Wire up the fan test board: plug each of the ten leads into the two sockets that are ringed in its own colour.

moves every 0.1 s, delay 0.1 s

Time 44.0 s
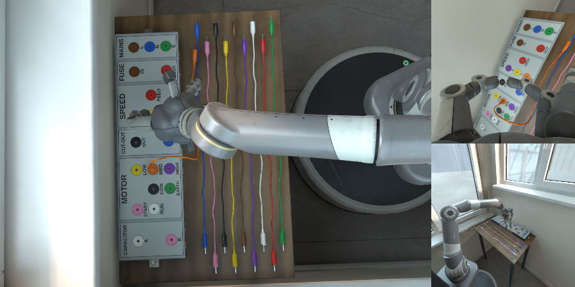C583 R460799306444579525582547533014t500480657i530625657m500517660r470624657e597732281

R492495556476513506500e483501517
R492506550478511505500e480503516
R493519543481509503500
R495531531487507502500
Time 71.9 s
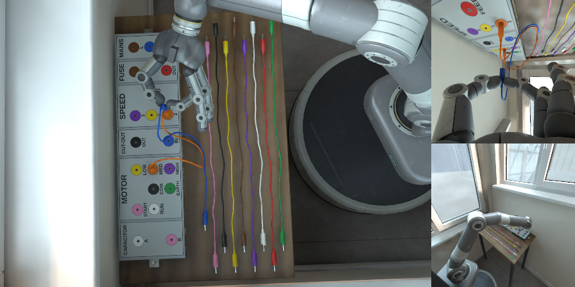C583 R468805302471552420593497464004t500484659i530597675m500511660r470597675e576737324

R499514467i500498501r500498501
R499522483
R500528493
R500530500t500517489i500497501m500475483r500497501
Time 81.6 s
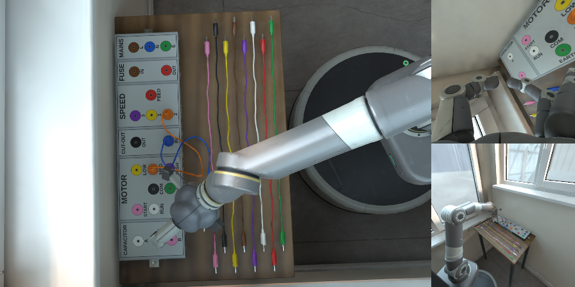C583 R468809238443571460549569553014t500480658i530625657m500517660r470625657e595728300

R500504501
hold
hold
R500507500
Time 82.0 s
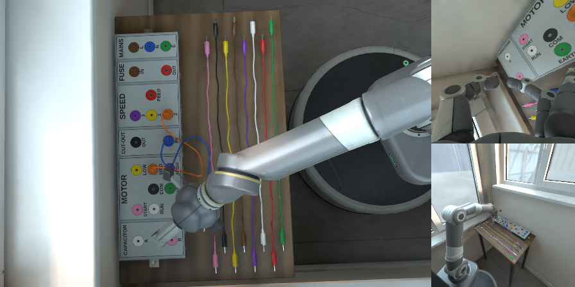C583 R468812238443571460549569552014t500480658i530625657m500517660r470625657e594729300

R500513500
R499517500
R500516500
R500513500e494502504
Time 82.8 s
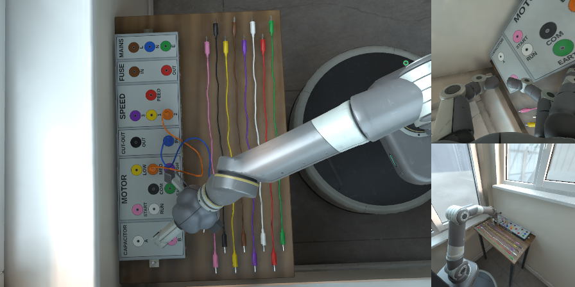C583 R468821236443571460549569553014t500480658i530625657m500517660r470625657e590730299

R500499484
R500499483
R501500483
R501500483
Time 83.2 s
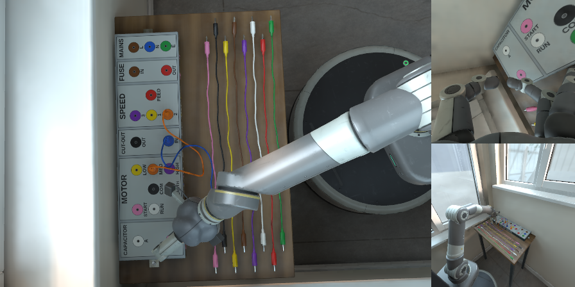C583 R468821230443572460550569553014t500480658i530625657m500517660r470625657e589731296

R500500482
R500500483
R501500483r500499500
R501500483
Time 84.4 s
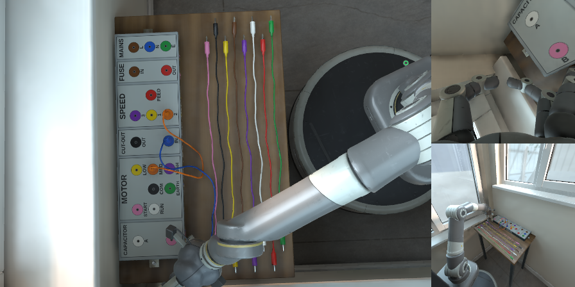C583 R468821207443572460550569553014t500480658i530625657m500517660r470625657e587735282

R500494500
R500488503
R500485502
R500483500
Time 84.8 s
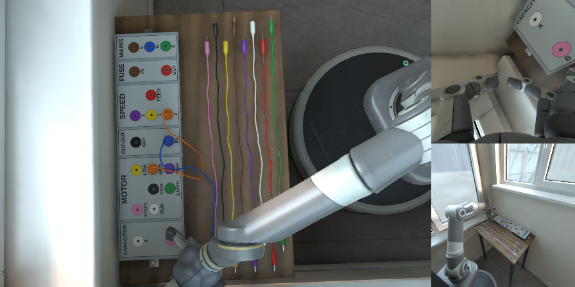C583 R469817207443571460550569552014t500480658i530625657m500517660r470625657e588735282

R499485500
R500491500
hold
hold
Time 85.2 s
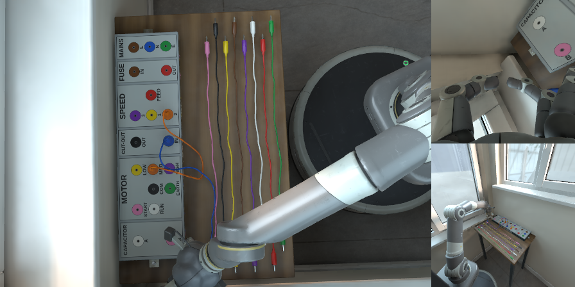C583 R469812207443571460550569552014t500480658i530625657m500517660r470625657e590734283

R500499500
R501498501500500499500t500498500m500502500
R504489502498501495500
R508479503496502489500
R512472505494503482500
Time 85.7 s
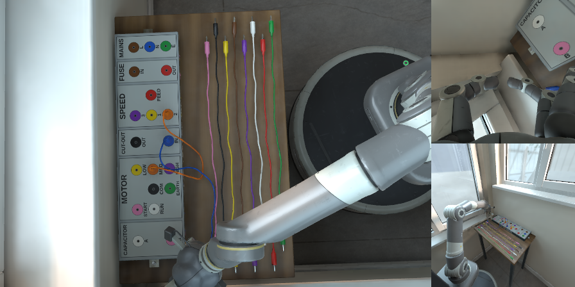C583 R470809208446574459554567550016t500479658i530625657m500519660r470625657e590733284

R513471506493504477500
R517481507493505473500
R523498508494506470500
R523514508496507468500
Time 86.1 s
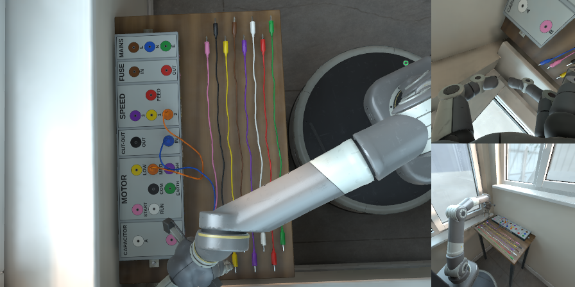C583 R478799210472584454578548539017t500478658i530625657m500519660r470625657e585735286

R519526508498507467500e466519496
R513536506500507467500
R509543505502507467500
R509548503502506473500
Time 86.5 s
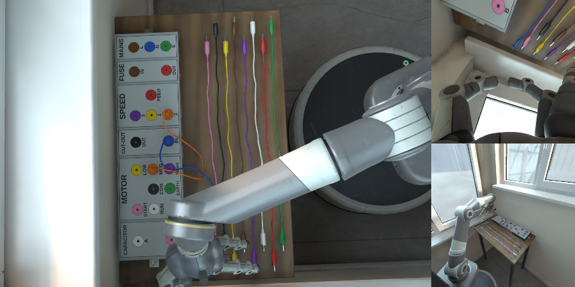C583 R486809213504588453595511529017t500478658i530625657m500519660r470625657e574742284

R508550503502504483500
R507540503501502491500
R503528501
R501515500
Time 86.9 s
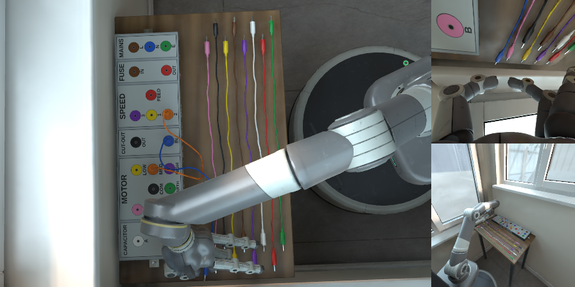C583 R490829214526585455596483523017t500478658i530625657m500519660r470625657e563752280

R500505500
hold
hold
R500507501500499500500
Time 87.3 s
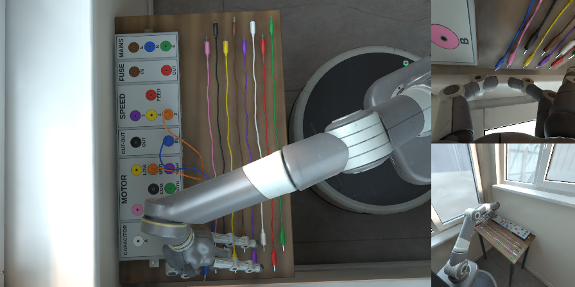C583 R490833214526585455596483523017t500478658i530625657m500519660r470625657e562753280

R500515501
R500520500
R501520500
R501517501
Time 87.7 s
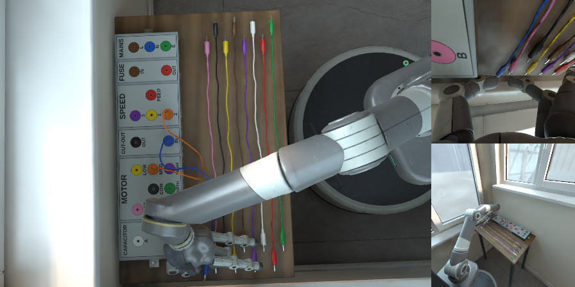C583 R490840215527585455596482524017t500478658i530625657m500519660r470625657e560755279

R500512501
R500506500
Rm500501502
hold
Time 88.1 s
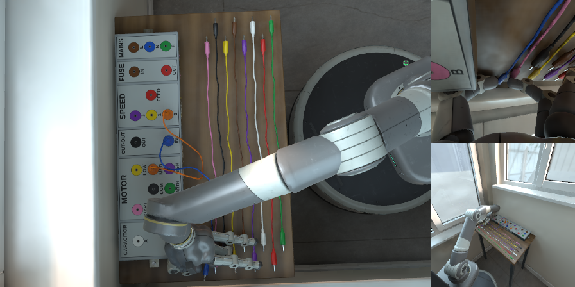C583 R490843215527585455596483524016t500478658i530625657m500518658r470625657e560755279

Rt500506500m500498502
Rt500505500
Rm500498502
Rt500504500m500498502
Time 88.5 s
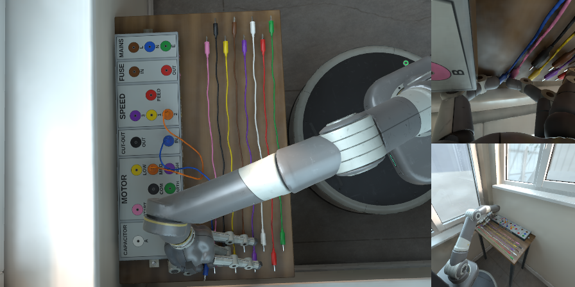C583 R489843215527585455596483524008t500482658i530625657m500514658r470625657e560755279

Rt500499500m500502502
R501502500500500500500t500501498i500498502m500498499r500497502
R501499500t500503498i500496503m500496499r500494505
R500493500t500504498i500495504m500495498r500493506
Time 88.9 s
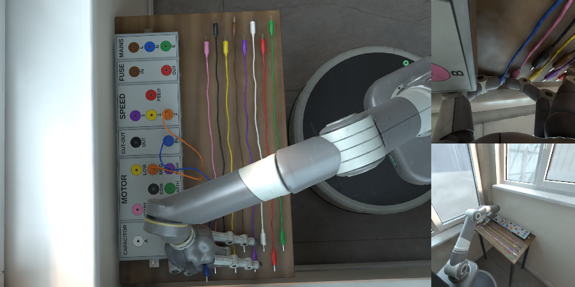C583 R490843215527585455596483524007t500483657i530624658m500513658r470623658e560755279

R500485500500500500500t500504499i500495504r500494505
R500479500t500505498i500492506m500494497r500492506
R500479500i500492506m500493497r500492506
R500482500i500492506r500492505
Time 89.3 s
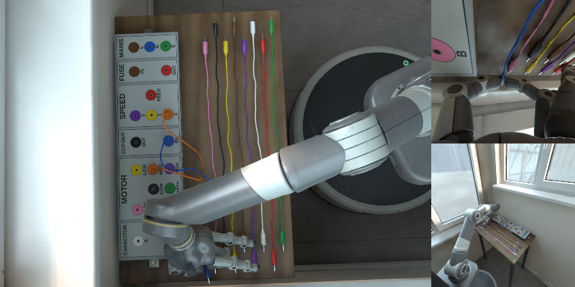C583 R490835215527585455596483524005t500484657i530615665m500513658r470613666e561753279

R500486500i500492505r500492505
R500492500i500492505r500492505
R500496501t500505497i500492505m500493497r500492505
Ri500492505r500492505
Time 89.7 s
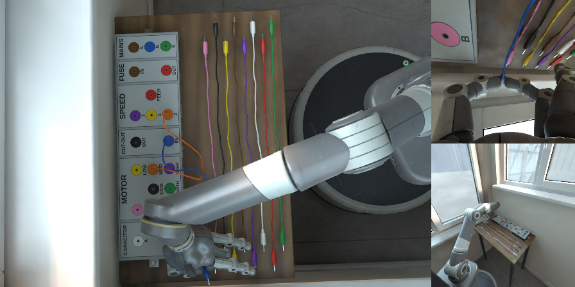C583 R490831215527585455596483524005t500484658i530606671m500512659r470604672e562753280

Ri500492505r500494503
hold
hold
R497488502499498502500t500506498i500499500r500497501
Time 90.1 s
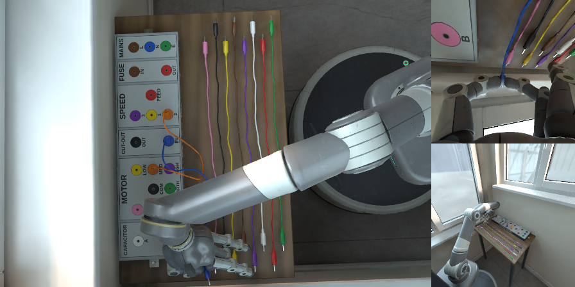C583 R490831215527585455596483524005t500484657i530598675m500512659r470598675e562753280

R494475504498496505500
R492461507496495509500
R490453508495493511500t500506497i500498501m500492496
R489449509494491513500
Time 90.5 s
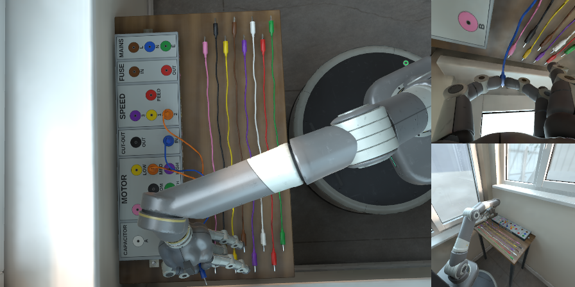C583 R486816217520586452595496532004t500485658i530598675m500512659r470595676e565748283

R486450510494490515500t500507495i500497501m500490495
R478456517494489517500t500508495m500489494
R470467526494489519500t500509494m500487493
R474482539495488521500t500510494m500485492e507487527
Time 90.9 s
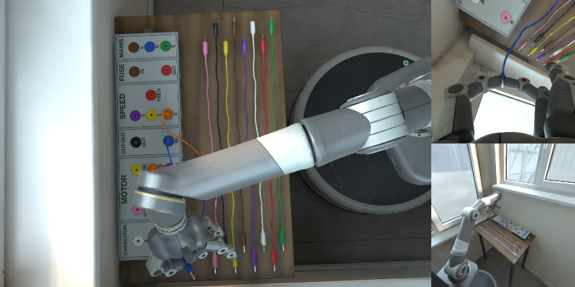C583 R478798223508585448587519545004t500485658i530595676m500512659r470595676e567746288

R485492550495487522500t500511493m500483491r500499500
R494496556496487523500t500512492m500483490
R498500556498488523500t500513492m500482490
R501500557499488524500
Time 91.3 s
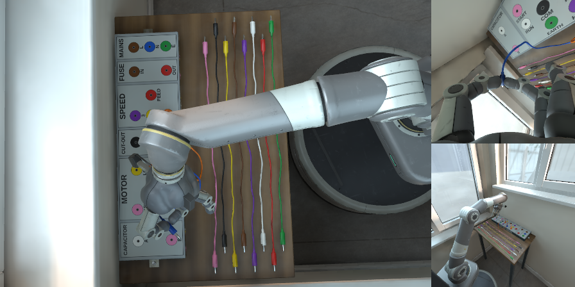C583 R472794245491581442565549558004t500485659i530595676m500512659r470594676e574738301

R501501559500487526500
R501501558501487526500
R500501556503488525500t500514490m500484491
R500501556504489525500t500515490m500484491
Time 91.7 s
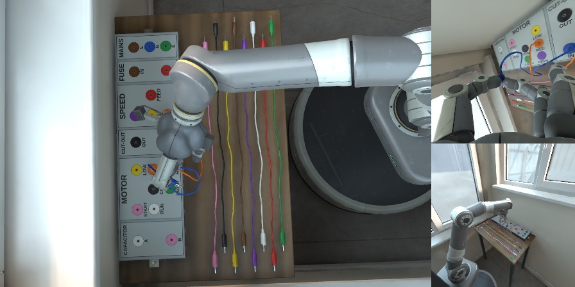C583 R471795274469572438524569568002t500484660i530595676m500509657r470594676e590729313

R500501556505489526500
R500500556506490526500
R500501556507491525500
R500501557508492525500
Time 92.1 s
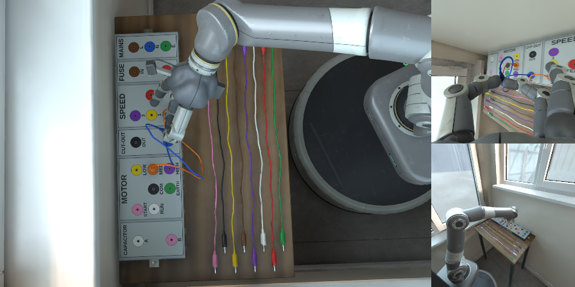C583 R471795295454563438490566574002t500484660i530595676m500509657r470594676e596727317

R499501558509493525500
R500501557509493524500
R500501556510494523500
R499501556510496521500
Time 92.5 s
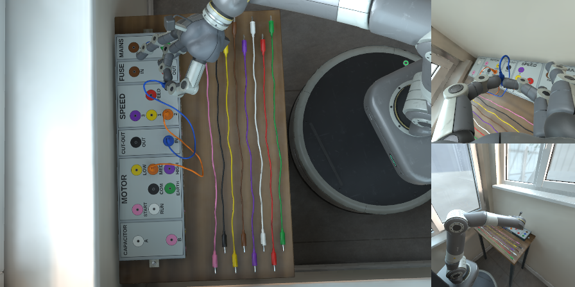C583 R470795324437549440457543580002t500484660i530595676m500509657r470594676e597728324

R498501555510496520500
R490500551509497519500
R481502545509498517500
R474514530509498515500
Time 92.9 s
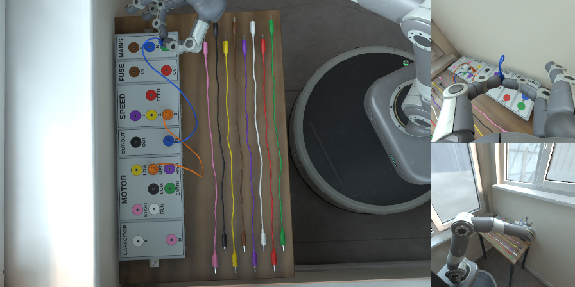C583 R467795345428540442446520581002t500484660i530595676m500509657r470594676e593730330

R473528516507499514500
R479535506505500509500
R490535503503501504500
R497532500501501502500
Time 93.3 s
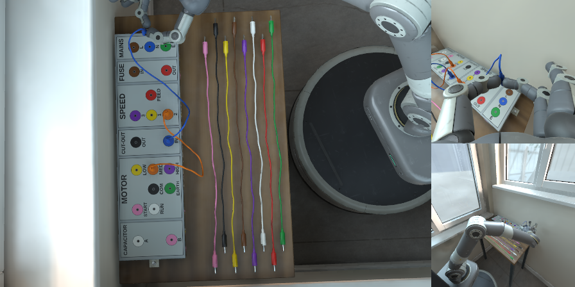C583 R457808352423533444442502581002t500484660i530595676m500509657r470594676e580738340

R499531499
R499529499t500514491i500499500m500486494
R500527500t500510493m500491497r500499501
R501522500t500509494m500494498
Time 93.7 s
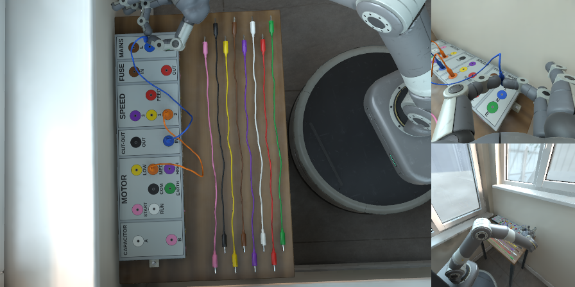C583 R456821352423532445442502582002t500484661i530594676m500509658r470594676e576742343

R501516500
R500509499m500493497
Rr500501500
hold
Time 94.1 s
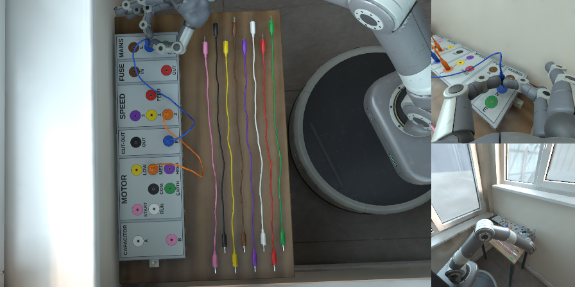C583 R456826352423532445442502582003t500484660i530594676m500510658r470594677e574744345

hold
R501500500498499497500i500501500m500492496
R501500500496499494500m500491496
R500500501495500493500
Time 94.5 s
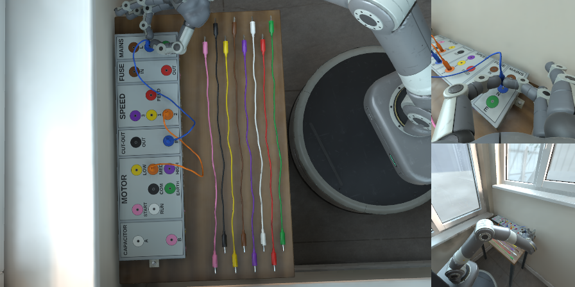C583 R457826352424533444442505581003t500484660i530594676m500510658r470595677e574744345

R499500501496500494500t500511492m500489494
R499502501498500496500t500512492m500487493
R499503500499500499500i500499500
R500504500t500510494m500491496r500499500
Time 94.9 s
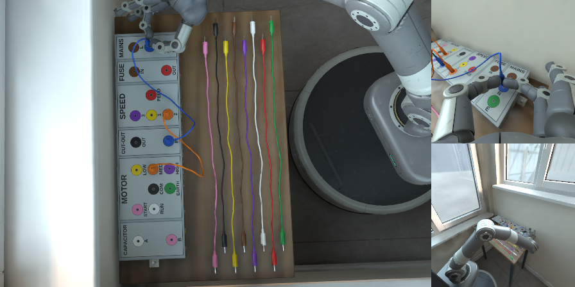C583 R456826352427536442443514581002t500484661i530595676m500510658r470595677e573744345

R500503500
hold
hold
R500502500t500512492i500501500m500488494r500501499
R500503500t500513491m500486493
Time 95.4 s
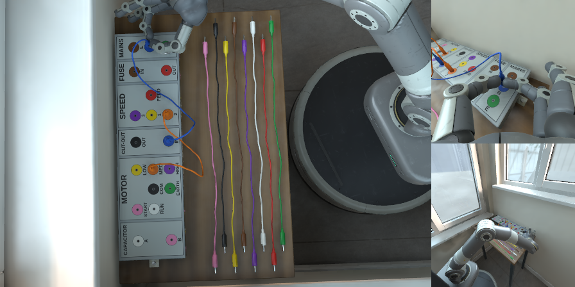C583 R456827352427536442443514581002t500484661i530594676m500509658r470594677e572745345

R500503500t500515490m500484491
R500503500t500516489m500482490
Rt500517488m500481488
hold
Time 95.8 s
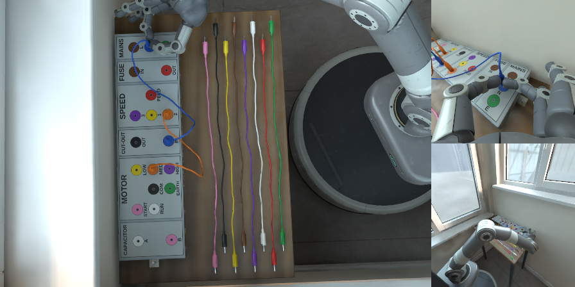C583 R456828352427535442443514581002t500484661i530595676m500509657r470594676e572745345

Rm500481489
hold
Rt500515490m500485492
R500499500
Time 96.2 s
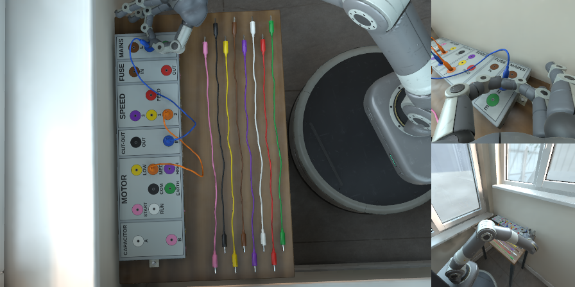C583 R456828352427536442443514581000t500487658i530595676m500505655r470594676e572745345

hold
Rm500484491
hold
hold
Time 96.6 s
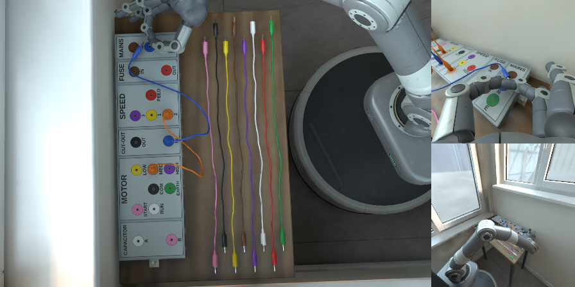C583 R456828352427536442443514581000t500488658i530595676m500505656r470594676e572745345

Rt500512492i500494502m500487494r500495502
Rt500508494i500491504m500493497r500491503
R500499500t500505496i500492503m500497499r500492503
R500490500t500502496i500503499m500500501r500502499
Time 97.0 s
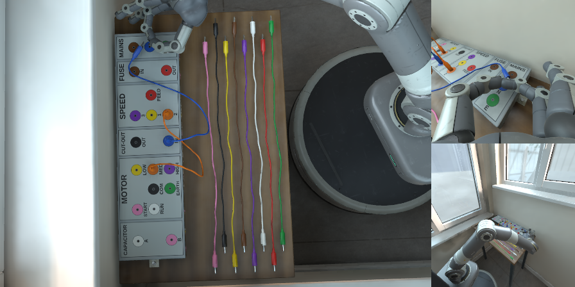C583 R456828352427536442443514581000t500488659i530588679m500506656r470587678e572745345

R500479500t500496498i500517492m500507502r500517492
R500473499495503493500t500491500i500531483m500513504r500529486
R499473499489507484500t500491500i500522488m500514504r500526485
R497474498486510478500i500516489m500509503r500519488
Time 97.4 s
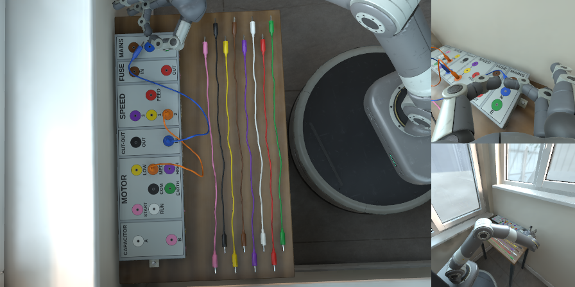C583 R456819352428538442447523582007t500483658i530609669m500514659r470609669e574742343

R497476498485511476500t500497500i500512490m500504501r500511491
R497478498486512476500m500501500r500511491
R498480499486513477500t500501500m500499500r500505496
R498481498486515477500r500502498
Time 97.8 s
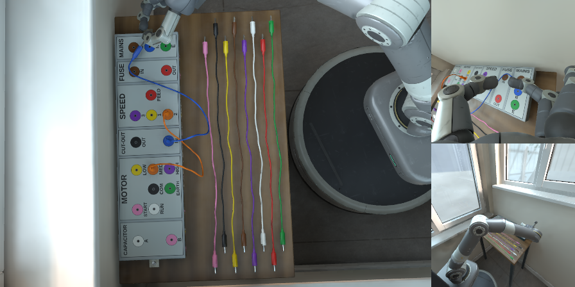C583 R455809351434551445476555580018t500478658i530623658m500520660r470624658e576739336

R497482498487516477500
R497481498487516477500
R498483499488517478500t500501500m500499500
R498483499488519478500
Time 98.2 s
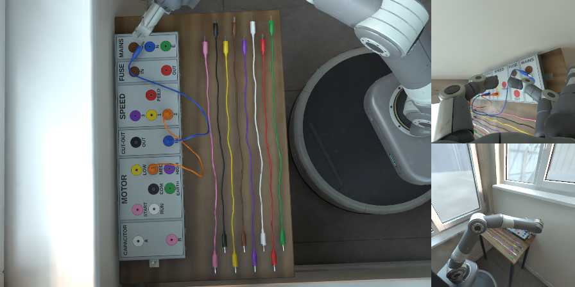C583 R454801351441562449517572568016t500479658i530624657m500519660r470624657e575739331

R498482498488520477500
R497483498489521477500
R497485498490521478500
R495490496490521479500
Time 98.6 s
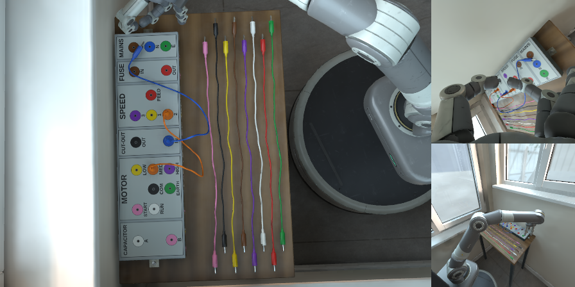C583 R454794350450573454560568543015t500480658i530624657m500518660r470625657e571740327

R492499495491521480500
R490508494492522481500
R492512495493523481500
R494514496494523481500
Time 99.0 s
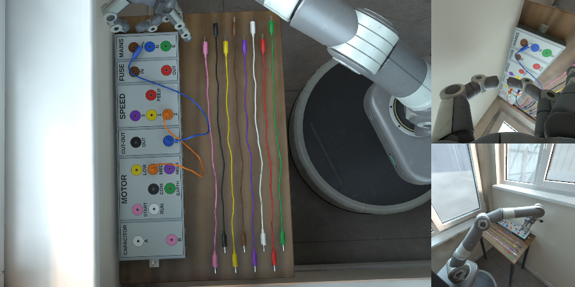C583 R451795348459582460587548510015t500480658i530624657m500518660r470625657e564745324

R495517497495524482500
R496518497495524483500
R498518498496524483500
R497521498497525483500
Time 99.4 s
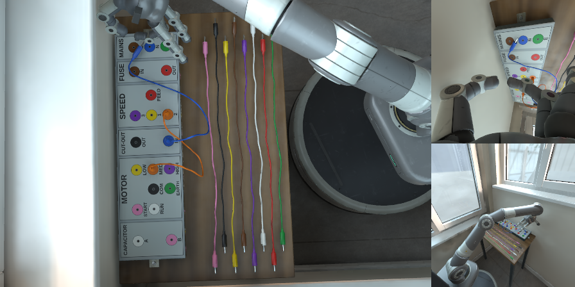C583 R449802347469589466594522473015t500480658i530624657m500518660r470625657e556752322

R497524497498526484500
R497529497499521488500
R497533499499512492500
R498530499500505496500
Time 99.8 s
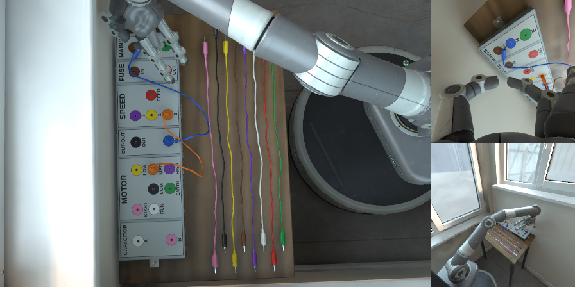C583 R448816346479594472581500441015t500480658i530624657m500518660r470625657e548760317

R499523500500502499500
R501512499
hold
hold
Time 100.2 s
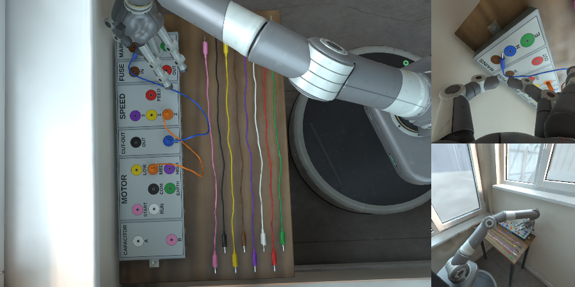C583 R448823346480594472580499439015t500480658i530624657m500518660r470625657e547761316

hold
R500507500
R500515500
R500520500
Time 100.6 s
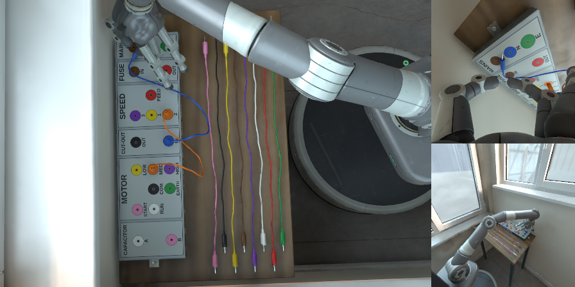C583 R448825346480594472580500440015t500480658i530624657m500518660r470625657e547761316

R501520500
R501517500
R500512500
R500506500
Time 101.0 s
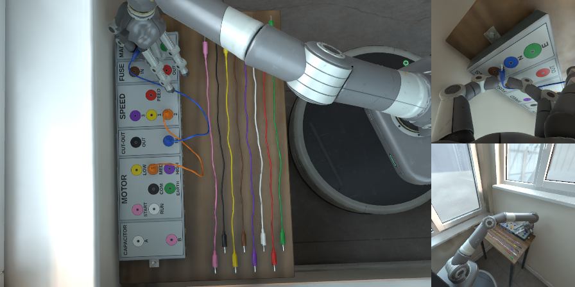C583 R448833346480594472580499440015t500480658i530624657m500518660r470625657e546762314

hold
hold
Rt500504500m500496500
Rm500495500
Rt500504500m500495500
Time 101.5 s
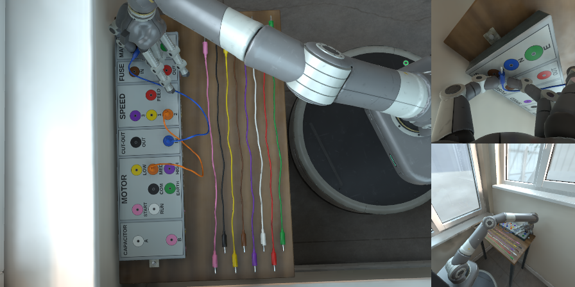C583 R448834346480594472580499440010t500482658i530624657m500515660r470625657e546762314

Rt500504500m500495500
Rt500504500m500495500
Rt500500499m500497498
Rt500504497i500497503m500490494r500495504
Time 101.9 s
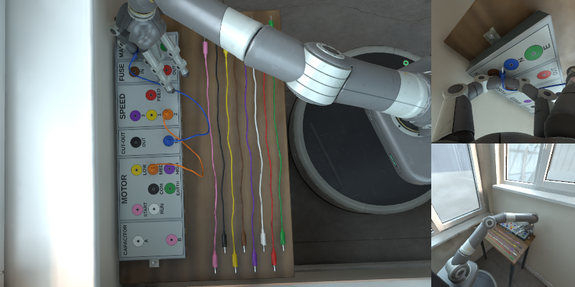C583 R448834346480594472580500440005t500484658i530624657m500513661r470625657e546762314

Rt500508494i500494505m500484489r500493506
R500500500t500511493i500493506m500483489r500493506
R500494500t500512493i500492506m500482489r500492506
R500488500i500492506r500492506
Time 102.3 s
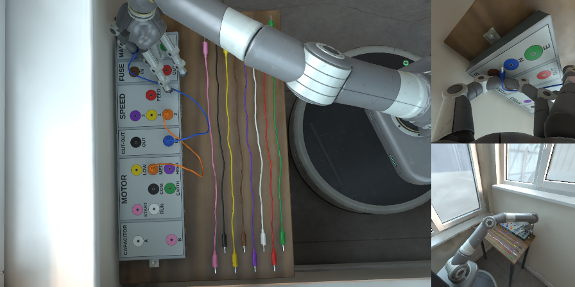C583 R448833346480594472580499440004t500484658i530619661m500512660r470618663e546762314

R500482500i500492506r500492506
R500479500i500492505r500492505
R500480500i500492505r500492505
R500484500i500492505r500492505
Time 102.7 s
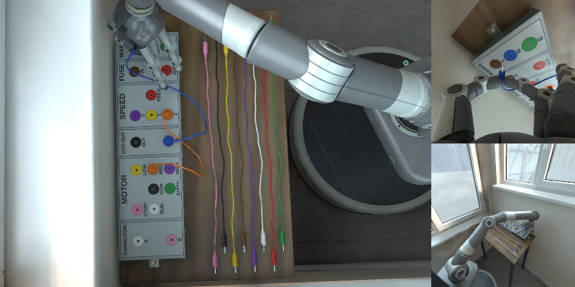C583 R448825346480594473580500440004t500484658i530609668m500511660r470608670e547761315

R500489500i500492505r500492505
R500494500i500492504
R500498500i500492504m500482490r500497501
Ri500493503
